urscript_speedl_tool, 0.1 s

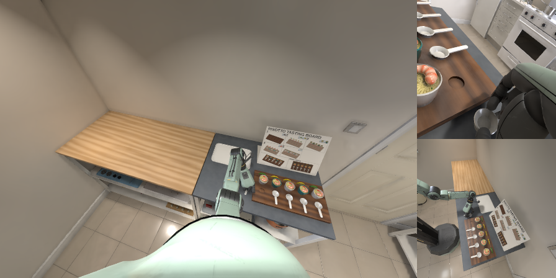R 269 906 409, 18 98 4, 27 -1 -96, 18, tips 22 29 129, 23 81 131, 8 53 85, -13 48 76. Base. Camera 939, 0 73 68, 100 0 0

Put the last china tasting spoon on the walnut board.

speedl(in_tool([0.166, 0.105, -0.016, 0.35, 0.22, -0.22]), a=5)
rq_move(247)
set_thumb([0.000, 0.000, 0.000])
set_index([0.000, 0.000, 0.000])
set_middle([0.000, 0.000, 0.000])
set_ring([0.000, 0.000, 0.000])
set_base([0.000, 0.000, 0.00])
